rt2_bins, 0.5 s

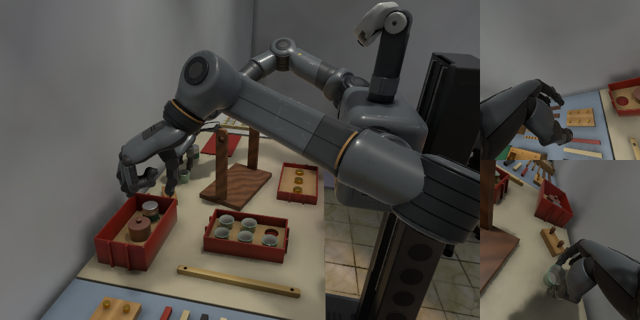R 617 -96 40, -1 -1 -100, 48 88 -1, 21, tips 16 21 124, 26 73 125, 6 43 67, -13 40 59. L 480 420 305, 0 0 -100, -88 -48 0, 32, tips 16 -13 124, 26 -79 125, 6 -44 75, -13 -40 67. Base. Camera 234 895 636, 16 -87 -46, -98 -20 4

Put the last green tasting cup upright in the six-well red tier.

0 122 132 198 128 128 130 238 128 129 128 128 128 128 128 128 127 128 129 127 128 128 128 128 128 128 170 128 128 128 128 128 128 128 128 128 128 128 128 128 128 128
